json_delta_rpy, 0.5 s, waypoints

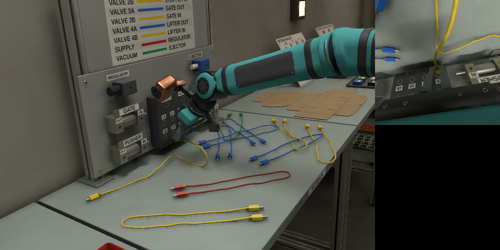R 802 369 79, 51 35 -78, -57 82 0, 12. Camera -236 702 472, 90 -31 -31, -35 -93 -7

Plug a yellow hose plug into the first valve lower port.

{"arm": {"position": {"x": 2.2, "y": 1.3, "z": -5.4}, "rotation": {"roll": -0.1, "pitch": 0.0, "yaw": -1.0}, "grip": 0.00}}
